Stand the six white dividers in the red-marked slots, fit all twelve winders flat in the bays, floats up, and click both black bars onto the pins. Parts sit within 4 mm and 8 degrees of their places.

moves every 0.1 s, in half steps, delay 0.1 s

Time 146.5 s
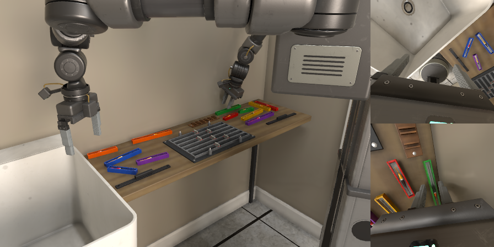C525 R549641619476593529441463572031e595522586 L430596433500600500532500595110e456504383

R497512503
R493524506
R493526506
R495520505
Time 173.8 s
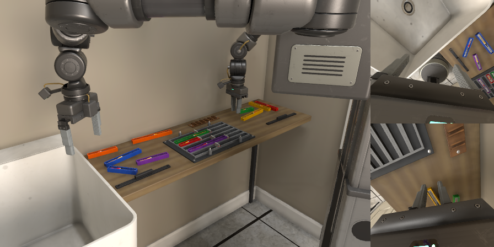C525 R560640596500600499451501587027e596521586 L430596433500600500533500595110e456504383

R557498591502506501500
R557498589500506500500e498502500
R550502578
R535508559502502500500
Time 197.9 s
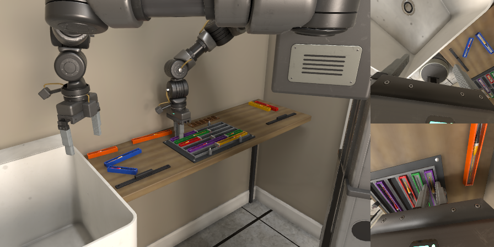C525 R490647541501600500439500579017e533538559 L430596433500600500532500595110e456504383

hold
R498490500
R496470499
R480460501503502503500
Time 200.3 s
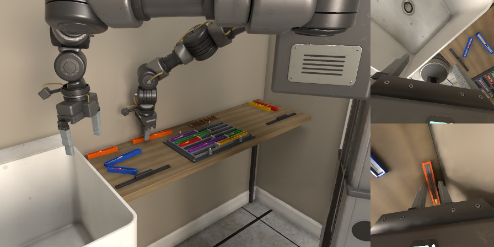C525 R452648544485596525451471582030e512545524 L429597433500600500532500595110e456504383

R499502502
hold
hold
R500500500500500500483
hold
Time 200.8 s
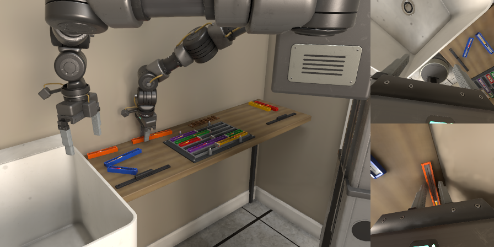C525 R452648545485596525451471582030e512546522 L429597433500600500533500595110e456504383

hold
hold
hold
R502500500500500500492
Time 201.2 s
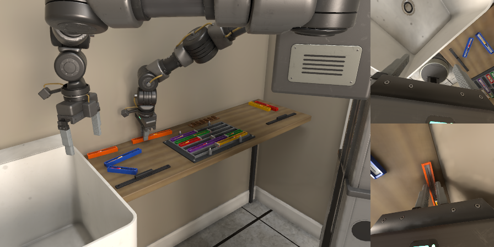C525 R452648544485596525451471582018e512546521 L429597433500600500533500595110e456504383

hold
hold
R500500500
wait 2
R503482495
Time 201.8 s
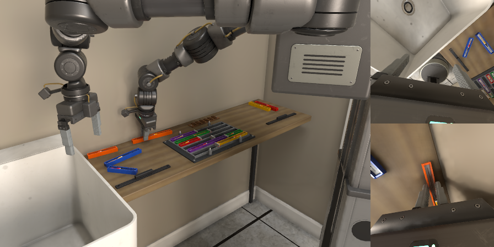C525 R452648544485596525451471582018e512546522 L429597433500600500533500595110e456504383

R508462490500502500500
R514450490498504500500
R525452492496510501500
R535462500491528504500
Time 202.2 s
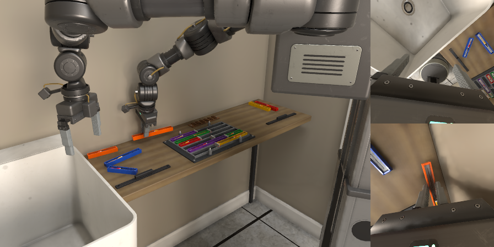C525 R453642543485596525452470583018e514540532 L429597433500600500533500595110e456504383

R546472503485546506500
R557482507483556506500
R565488505483558504500
R569494504483558504500
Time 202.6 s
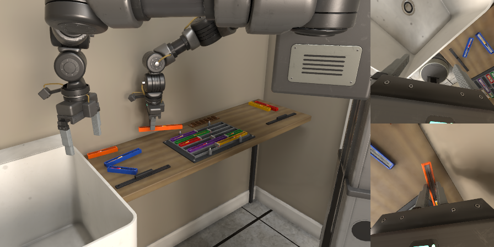C525 R465635543489597520485479596018e523536549 L429597433500600500532500595110e456504383

R569496504483560504500
R565498507484562502500
R564502509485562499500
R561506512485560499500e544508535
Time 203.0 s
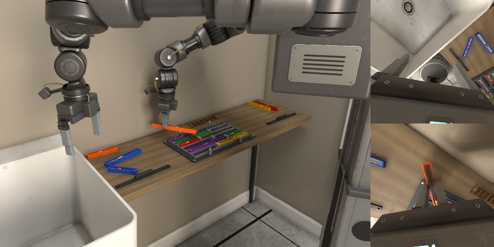C525 R477634544492599513524489597018e532538558 L430596433500600500533500595110e456504383

R558508517487560499500
R557508521487562497500
R553510522489562497500
R554510520489562497500
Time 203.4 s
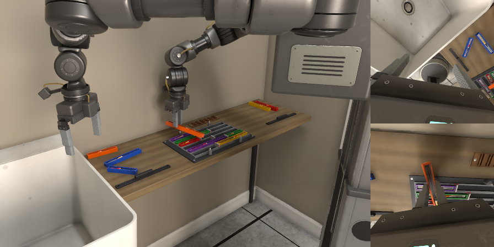C525 R491636549498600504568498573018e545541566 L429596433500600500533500595110e456504383

R558506517490560494500
R561500514490560492500
R561496514492560492500
R561496512492560492500
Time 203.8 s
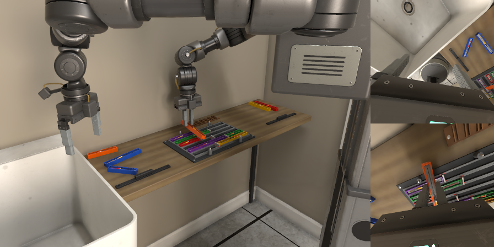C525 R502637552502600498591499541018e552542570 L429596433500600500533500595110e456504383

R561496512491562490500
R561498512493562487500
R561498512495560487500
R563498511494560485500
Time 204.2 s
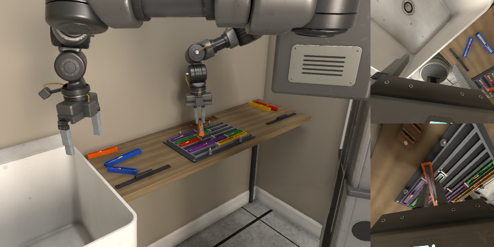C525 R515636555507599490600493497018e563542574 L430596433500600500532500595110e456504383

R561500512494560485500
R561502512496560484500
R561504512498560484500
R556506511498556482500
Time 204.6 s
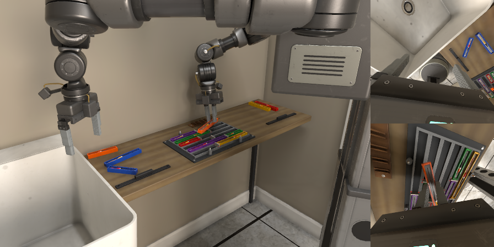C525 R528636557512598483587481454018e573542577 L429597433500600500532500595110e456504383

R550508510498550484500
R535510508499536488500
R522514505498520492500
R511518501499508496500
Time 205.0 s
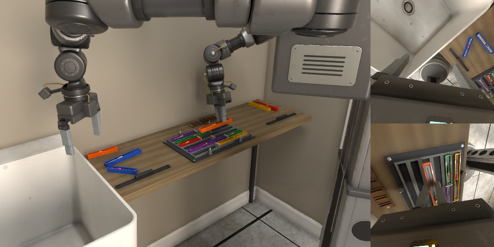C525 R538638560515596477562473427018e580542579 L430596433500600500533500595110e456504383

R504518499
R502512500
R500506500
hold
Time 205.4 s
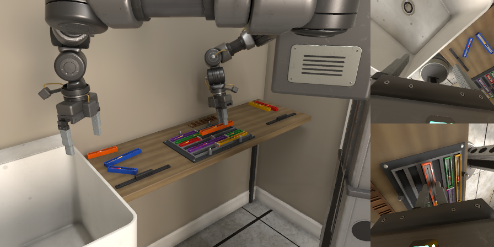C525 R540642560516596476559471425018e580544578 L429597433500600500532500595110e456504383

hold
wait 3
R500502500
R498504499
R497508497
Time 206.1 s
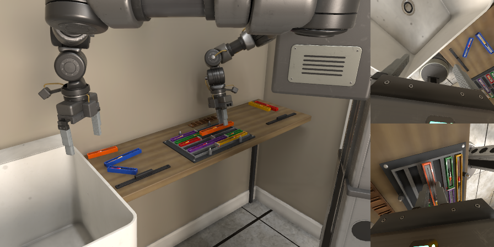C525 R540642560516596476559471425018e580544578 L430596433500600500533500595110e456504383

R497510497
R497510497
R500508498502500501500
R500506500
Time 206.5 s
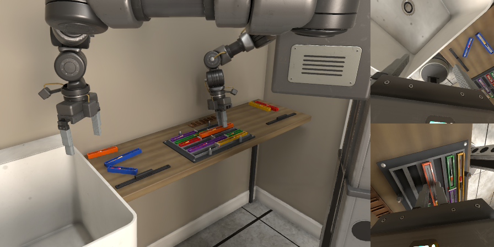C525 R539644559516596476559471425018e579545577 L429597433500600500533500595110e456504383

R500504500503500503500e503494503
R500504498505500505500
R502502500507500504500
R502504500507500502500
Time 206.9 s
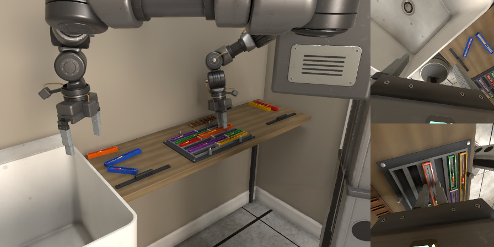C525 R539645559513597479560475424018e580544577 L429596433500600500533500595110e456504383

R500504500505500503500
R500504498505500503500
R500504500507500502500
hold
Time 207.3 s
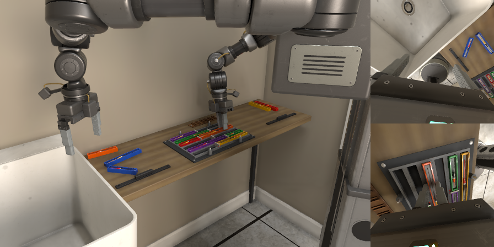C525 R539646559512598483560480423018e581545578 L429597433500600500533500595110e456504383

hold
R500500500502500500500
hold
hold
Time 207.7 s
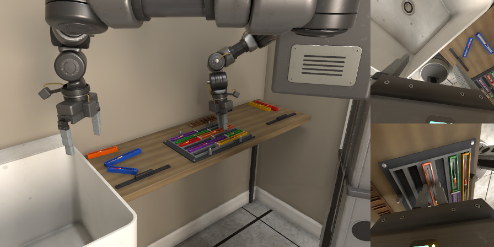C525 R539647559511598486560482423018e581545578 L430596433500600500533500595110e456504383

R500498500500500500510
R500498500500500500503
R500488500
R502470500
R513462511500508500500
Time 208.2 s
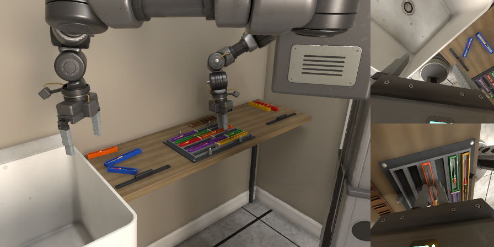C525 R539646559511598486560482423021e581544578 L429597433500600500533500595110e456504383

R532468529504520499500
R555480548506532499500
R567492562508540498500
R575498570508544498500
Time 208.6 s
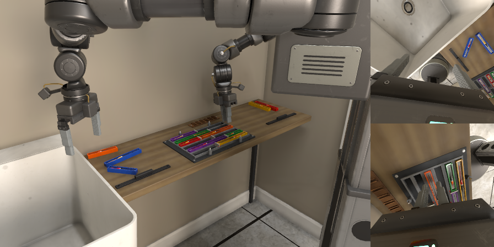C525 R546639565510599487549483415021e589538581 L429597433500600500532500595110e456504383

R577500572508546498500
R577500572508546498500
R575500572508546498500
R575500570508546498503
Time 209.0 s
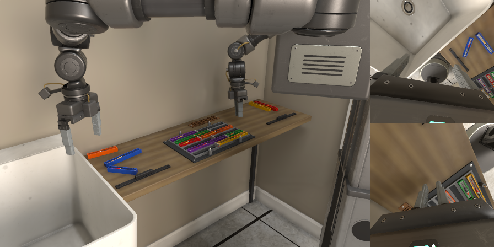C525 R562639581508599490518488402021e603530583 L430596433500600500533500595110e456504383

R577500570508544500500
R577500572508546500500
R577500572506546501500
R577500570506546501500
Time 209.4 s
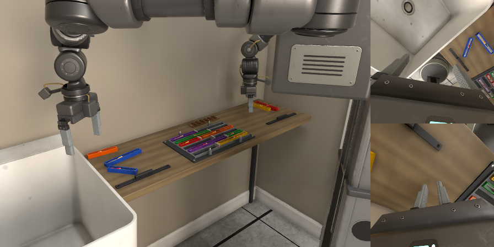C525 R578639596505600493483494402024e611523584 L430596433500600500533500595110e456504383

R577500572506546501500
R575500572506546501500
R575500572506546501500
R577500570507544502500
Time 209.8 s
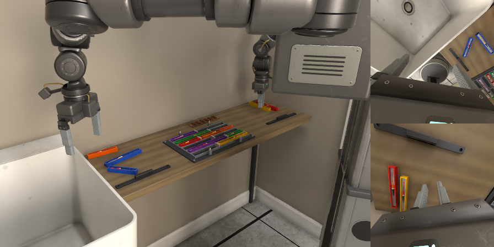C525 R594639611503600496451498413024e615520583 L430596433500600500533500595110e456504383

R572500567507542502500
R562504559505538503500
R543510541502528501500
R527516524502518500500
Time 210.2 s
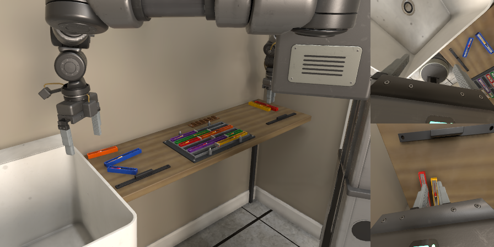C525 R609640626500600499426499432024e616524582 L430596433500600500533500595110e456504383

R511520512
R503516503
hold
hold
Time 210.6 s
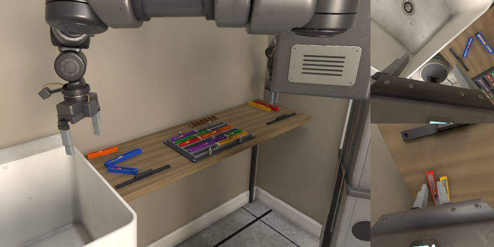C525 R613643629500600499421500439024e614531581 L429597433500600500532500595110e456504383

hold
R504510499
R504520499
R501524498500498502500
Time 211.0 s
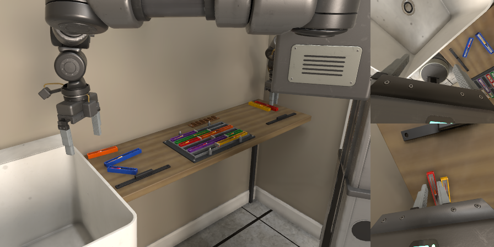C525 R614645629500600500421500438024e614532581 L430596433500600500533500595110e456504383

R502520500
R502512500
R500504500
hold
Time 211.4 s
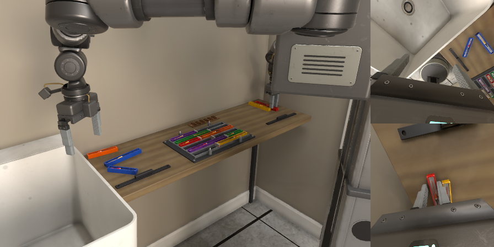C525 R614648629499600500422499438024e612537579 L430596433500600500533500595110e456504383

R500500500500500498489
hold
hold
hold
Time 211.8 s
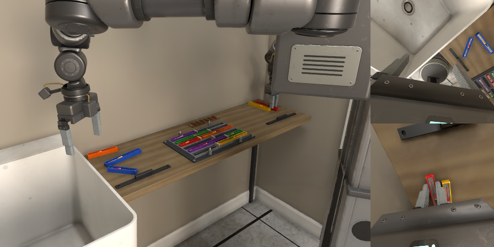C525 R614649629500600500422500438017e612537579 L430596433500600500533500595110e456504383

hold
R500500500500500500493
R500500500500500500504
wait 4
R500478498
R497458497
R489448490500496502500
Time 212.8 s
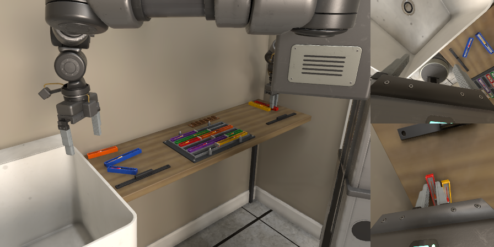C525 R614647629500600500422500438017e613535580 L429597433500600500532500595110e456504383

R477452475500490502500
R456468455500478500500
R435488436500470500500
R424500426498466500500
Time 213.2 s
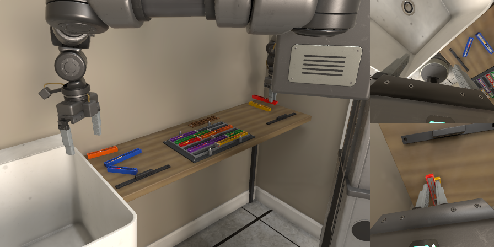C525 R609638624500600500427500431017e618520582 L430596433500600500533500595110e456504383

R421500423498464500500
R424500424498464500500
R423500422500464500500
R421500423500464502500
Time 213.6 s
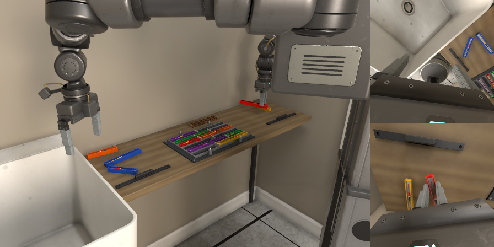C525 R592638608500600500448500415017e618516583 L429597433500600500532500595110e456504383

R424500424498464500500
R422500424498464500500e476526502
R421500423500464500500e472526503
R421500423500464500500e467538500
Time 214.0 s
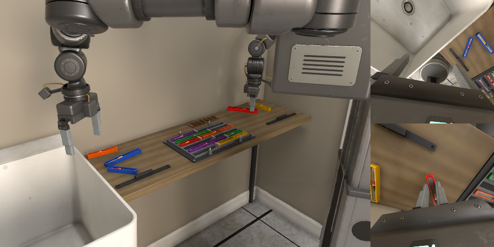C525 R576638591500600500472499404017e615520583 L430596433500600500533500595110e456504383

R423500422498464500500
R424500424498464500500
R424500424500464500500
R421500423500464500500
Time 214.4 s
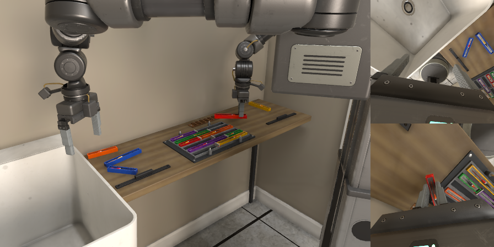C525 R559638575499600499499499400017e607529583 L429596433500600500532500595110e456504383

R423500422500464500500
R424500424500464502500
R424500424500464502500
R424500424500464500500
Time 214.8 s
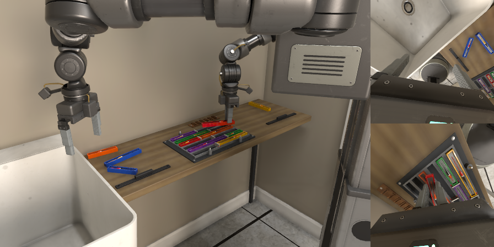C525 R543638558499600499526500404017e594540580 L429597433500600500533500595110e456504383

R424500424500464500500e407538473
R427500427500468500500e404518476
R434500434500470500500e404500478
R453506452500476500500e429500480
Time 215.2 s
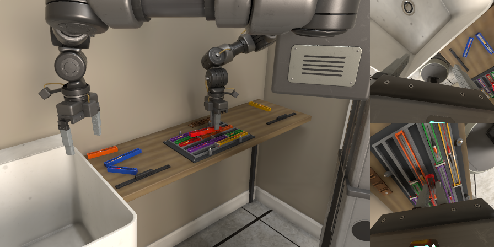C525 R527638542499600499551500414017e575548575 L429596433500600500533500595110e456504383

R472514472500486500500
R488520486
R495518495500498502500
R498512499
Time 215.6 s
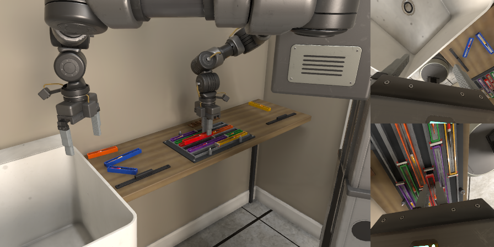C525 R519640534499600499561500421017e564550571 L429597433500600500532500595110e456504383

R500506500
hold
hold
R500500500
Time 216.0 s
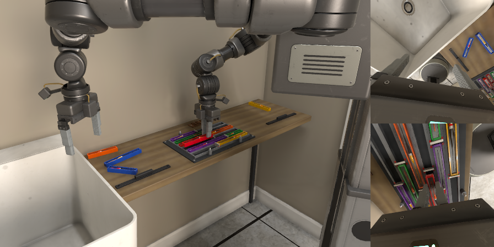C525 R519642534499600499561500421017e564551570 L429597433500600500533500595110e456504383

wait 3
R502502500
R502504501
R505506503
R505508505
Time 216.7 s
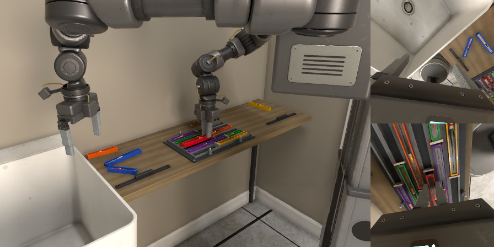C525 R519643534499600499561500421017e564551570 L429597433500600500532500595110e456504383

R503510503
R502510501
R502508501
R500508502
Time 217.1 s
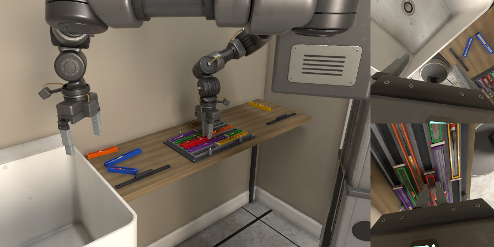C525 R520645535499600499561500421017e565551570 L430596433500600500533500595110e456504383

R500510500501500498500
R500510498
R500508498501500498500
hold
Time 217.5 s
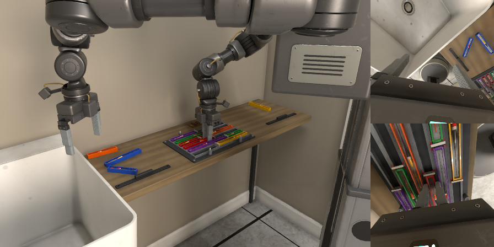C525 R520647535500600500561500421017e565553569 L430596433500600500532500595110e456504383

hold
hold
R502502500500500500510
R500502500500500500504
hold
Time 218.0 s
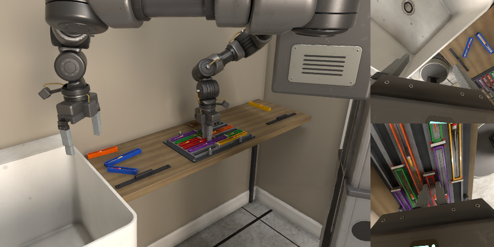C525 R520647535500600500561500421017e564553569 L430596433500600500532500595110e456504383

hold
R502488501
R502470501
R514462515500506500500
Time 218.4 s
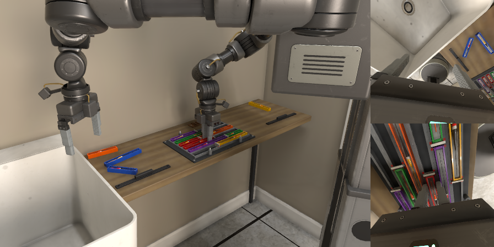C525 R520646535500600500561500421021e564552569 L429597433500600500533500595110e456504383

R531468536500518500500
R551480556500528500500
R564492569500534500500
R571498577500536500503
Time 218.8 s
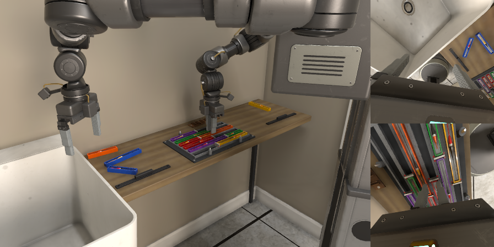C525 R528640544500600500549500413021e576546576 L429597433500600500532500595110e456504383

R571500579500538500500
R571500577500538500500
R571498577500538500500
R571498579500538500500
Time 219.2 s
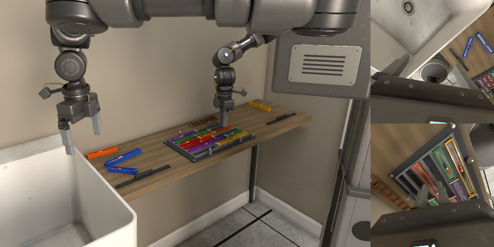C525 R541640559500600500525500403024e589540580 L430596433500600500533500595110e456504383

R569500578500538500500
R571500579500538500500
R571500577500536502503
R571500577500536502500
